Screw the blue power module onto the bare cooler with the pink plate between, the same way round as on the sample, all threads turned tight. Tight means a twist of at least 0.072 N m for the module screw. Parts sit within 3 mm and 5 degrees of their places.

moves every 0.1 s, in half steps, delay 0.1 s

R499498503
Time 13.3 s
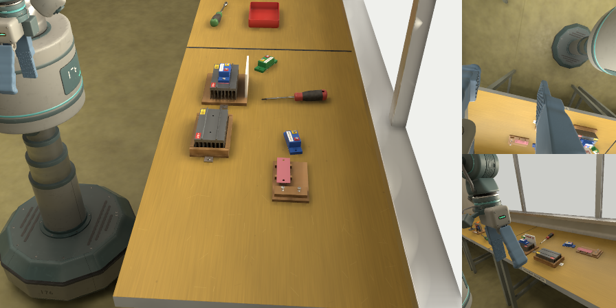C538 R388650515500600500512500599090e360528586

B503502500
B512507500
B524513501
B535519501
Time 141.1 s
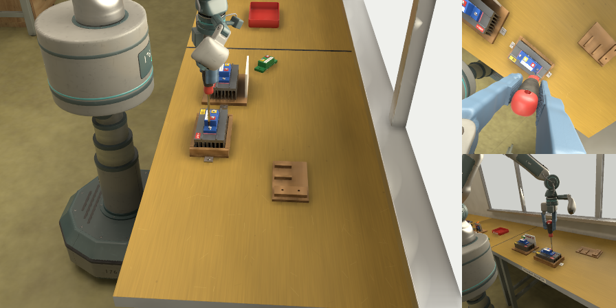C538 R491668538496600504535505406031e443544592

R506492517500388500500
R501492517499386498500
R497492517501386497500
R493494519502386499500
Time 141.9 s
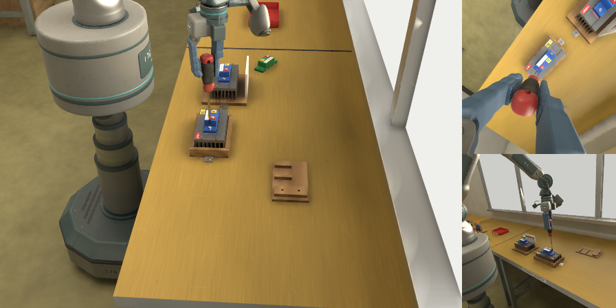C538 R491666544497600496589505545031e442540598

R484494508501384502500
R483494506503386501500
R483496501502386499500
R483496497500384500500
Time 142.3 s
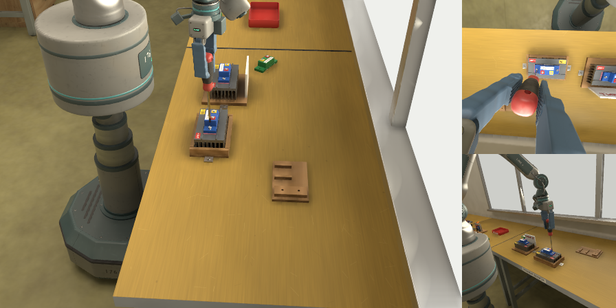C538 R488665545501600495524505597031e439537600

R485496496500384500500
R489496494500384500500
R491496491500386500500
R492496488500386500500
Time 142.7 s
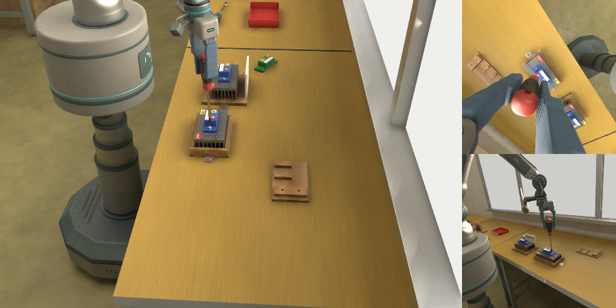C538 R485665544505600497441505581031e436537599

R494496487500384500500
R499496487499388498500
R501496493499408498500
R502498495498434501500
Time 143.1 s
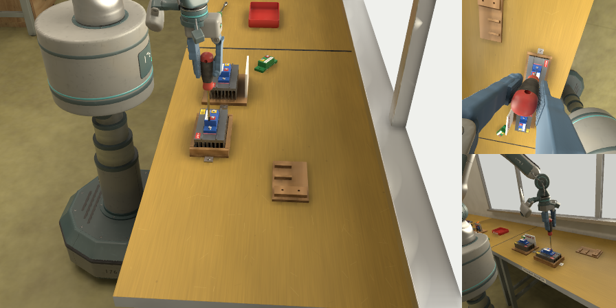C538 R485665541506600502401506508031e436538596

R499498498498466501500
R498496501499488498500
hold
R499496503500500500500
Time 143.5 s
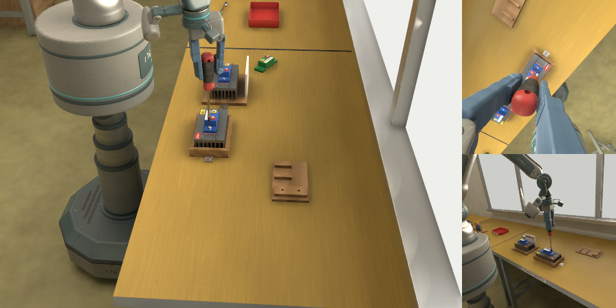C538 R485665540505600503403506477031e436539595

hold
R499498503
hold
hold
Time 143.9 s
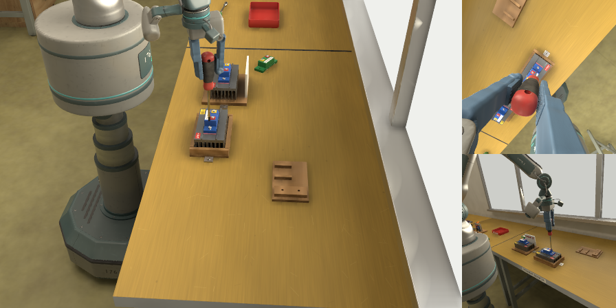C538 R485665540505600503403505477031e437539595

hold
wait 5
R499502494
R502506486
R501510488
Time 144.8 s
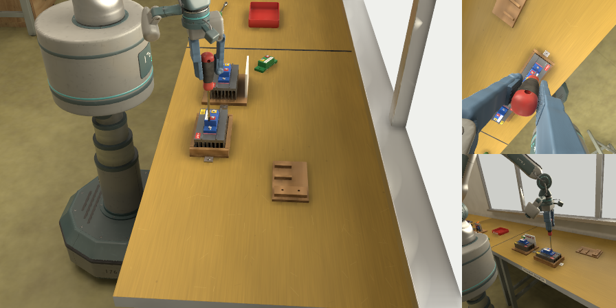C538 R485665539505600503403506477031e437539595

R499508498
R498506505
R498506505
R497506504
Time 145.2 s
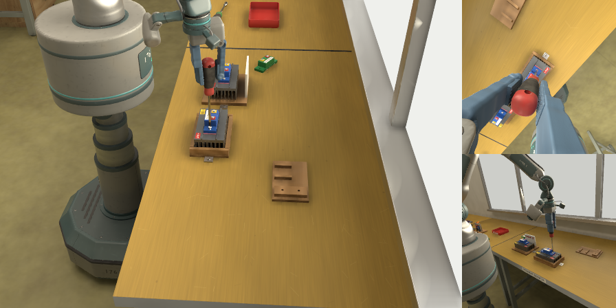C538 R486668538505600503403506477031e438541593

R497506504500502500500
R495502504500522500500
R495502509500550500500
R493502514500582500500
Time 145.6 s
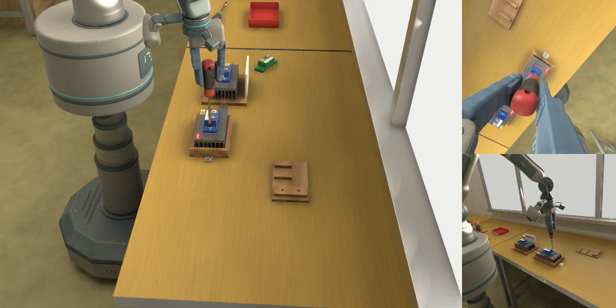C538 R485669538505600503402506483031e438541593

R494502516498604501500
R497502517500614500500
R500502518500616500500
R504502518500616500500
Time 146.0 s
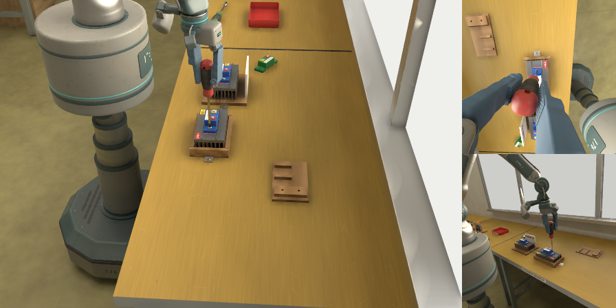C538 R485669541506600498415506552031e437539596

R508502516500616500500
R510502513501616497500
R512502512501616497500
R514502507499616498500
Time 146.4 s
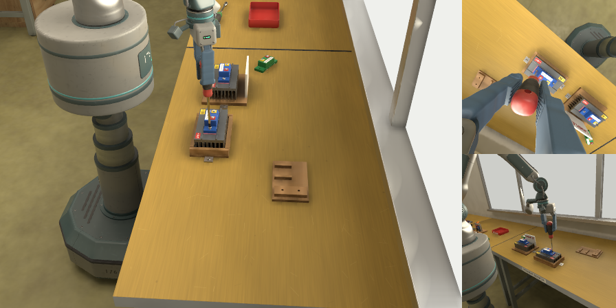C538 R486669544502600494485506599031e439538598

R515502504499616498500
R515500499498616496500
R514500496496616497500
R512500492496616497500
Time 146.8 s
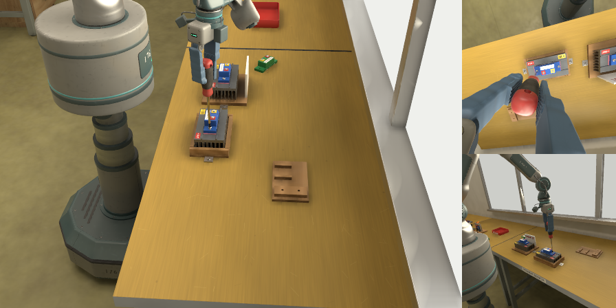C538 R490669544497600496565505575031e442540598

R508500489497616499500
R506500489497616499500
R503500488496616500500
R499500487496616502500
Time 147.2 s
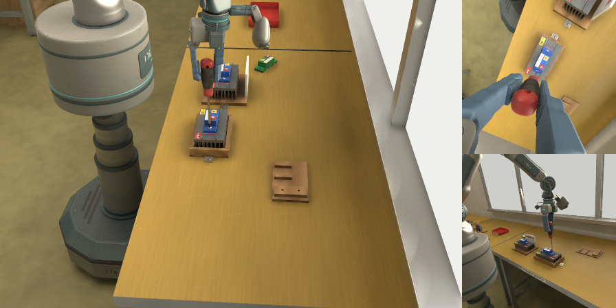C538 R492669542495600500600505499031e445543595

R495500485496616502500
R491500486496618502500
R488500488496612502500
R488500493497592504500
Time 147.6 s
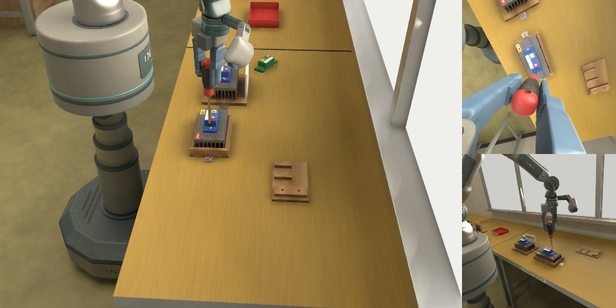C538 R492669539496600504563506423031e445545592

R489500496499566503500
R493492499499536503500
R495486503499510503500
R499484507499478503500
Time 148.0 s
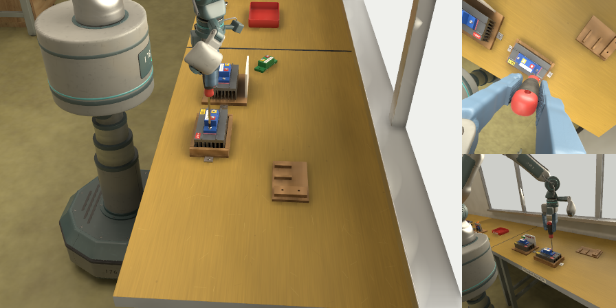C538 R490669537498600506518506402031e443545590

R504490509498450501500
R507494510500420500500
R505494515502398499500
R501492517501388497500
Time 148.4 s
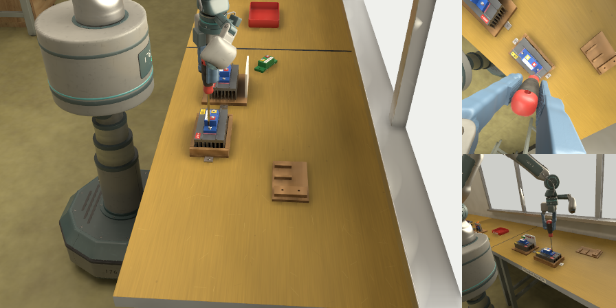C538 R491667539495600504550506414031e444544592

R500492520501386497500
R496492520500386500500
R493494519500386500500
R490494516502386499500
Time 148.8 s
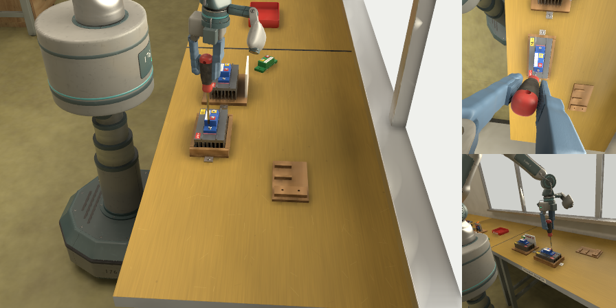C538 R492667542494600499598505482031e444542596

R487494515502386499500
R485494511502386499500
R485494509502384499500
R483494506500384500500
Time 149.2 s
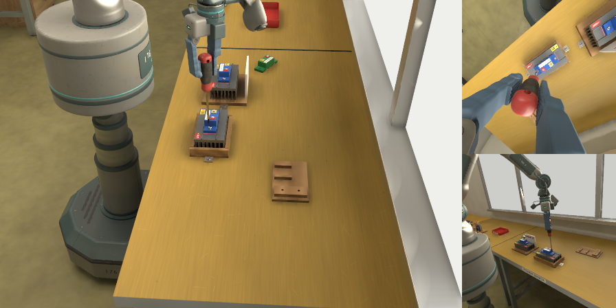C538 R490666545497600495578505563031e441539599

R483494501500386500500
R484496499501386502500
R485496496501384502500
R488496493500384500500
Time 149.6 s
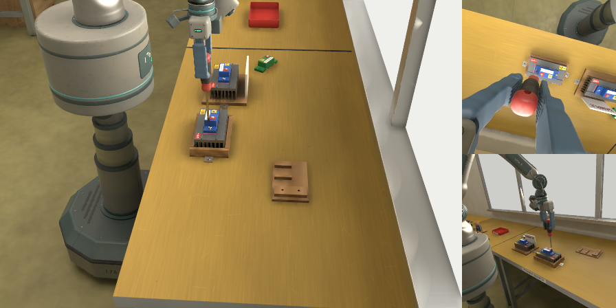C538 R486666545502600495503505600031e437537600

R489494490500384500500
R492496488500384500500
R495496489500386500500
R499496489500386500500
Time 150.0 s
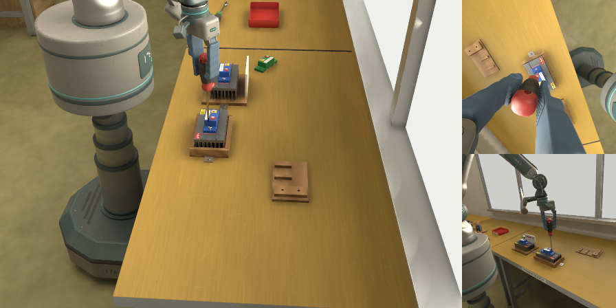C538 R484665542505600498425505566031e436537599

R501496488500388500500
R503498492500408500500
R502498495499434498500
R502496499499464498500
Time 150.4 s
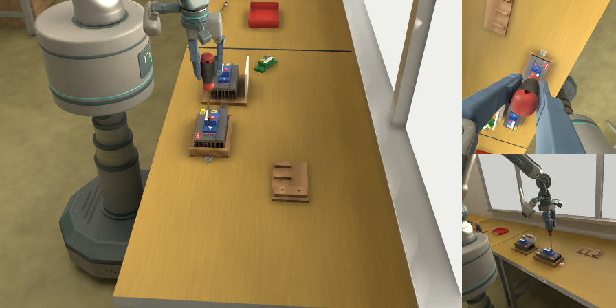C538 R485665540505600503400505493031e436539595

hold
hold
hold
hold
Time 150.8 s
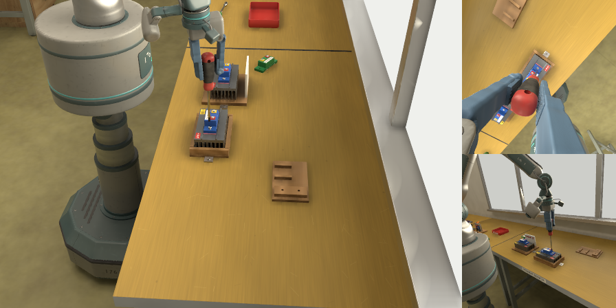C538 R485665539505600503403506477031e437539595

R496498502500498500500
hold
hold
R499496503
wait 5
R500502496
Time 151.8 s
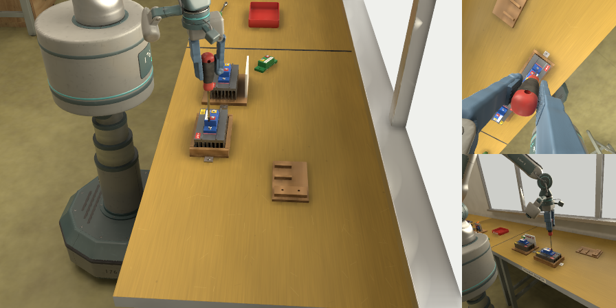C538 R485665539505600503403506476031e437539595

R502508490
R501510493
R498508501
R498506505
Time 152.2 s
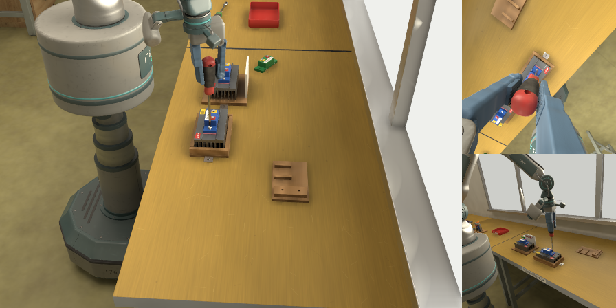C538 R486667538505600503403506476031e438541593

R498506505
R497506504
R496506502500504500500
R495502504500524500500
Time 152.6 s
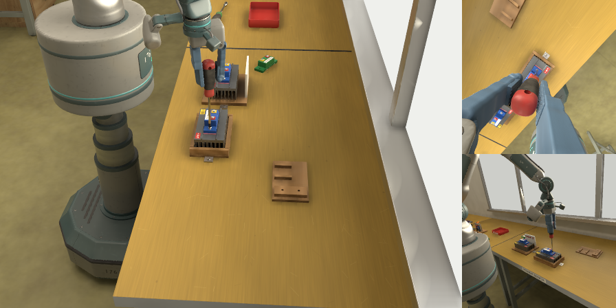C538 R486669538505600503403506477031e438541592

R495502509500550500500
R495502513498580501500
R494502516498604501500
R497502517500614500500
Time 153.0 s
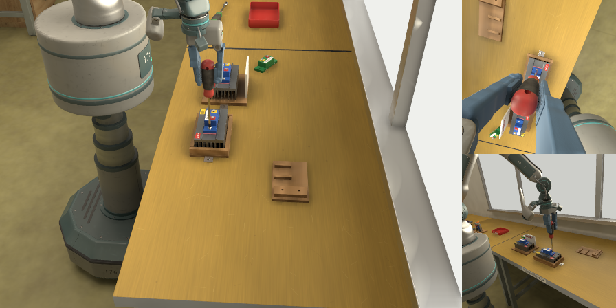C538 R485669540506600500403506522031e438540594

R500502518500616500500
R504502518500616500500
R506502517501618497500
R509502514501616497500
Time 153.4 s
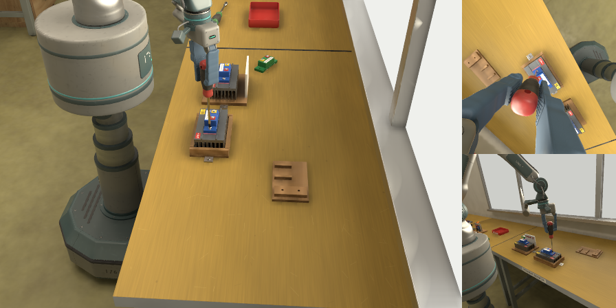C538 R485669543503600495454506588031e438538597

R511502510501616497500
R514502507501616497500
R515502504499616498500
R515502499499616498500
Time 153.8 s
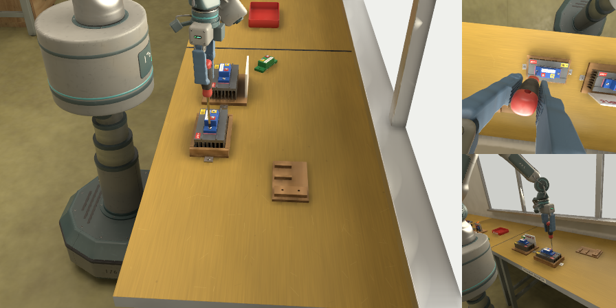C538 R488669544499600495538505593031e441539598

R514502496496616497500
R510502493496616497500
R509500491497616499500
R506500489497618499500
